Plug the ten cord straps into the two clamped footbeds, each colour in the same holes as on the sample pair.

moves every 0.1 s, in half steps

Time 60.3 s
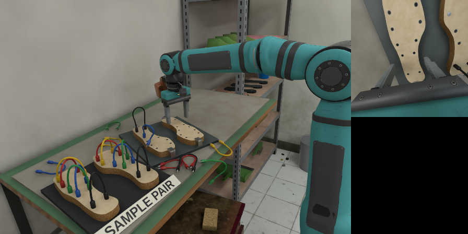C523 R497610490500600500416500446076

R500536497
R501538499
R500534500
R501522499
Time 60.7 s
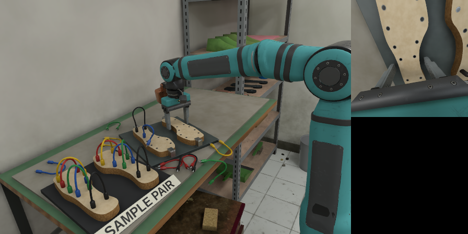C523 R497616490500600500416500446076

R501512499
hold
hold
hold
R501498499500500500493
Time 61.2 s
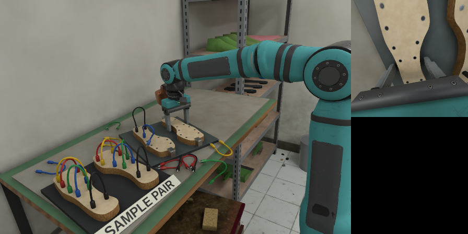C523 R497617490500600500416500446076

hold
R501498499500500500493
hold
R501498499500500500493
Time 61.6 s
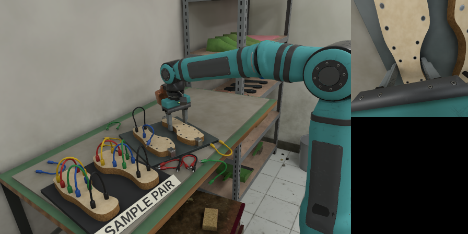C523 R497617490500600500416500446062

hold
R501498499500500500493
hold
hold
R501498499500500500504
